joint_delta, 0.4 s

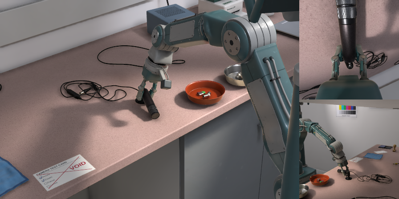R joints 4 31 85 21 56 -3, 614 15 994, 19 29 -94, 18 93 32, 24. Camera -475 751 1747, 71 -49 -50, -59 -81 -4

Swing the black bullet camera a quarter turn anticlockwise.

R498500502491498506524
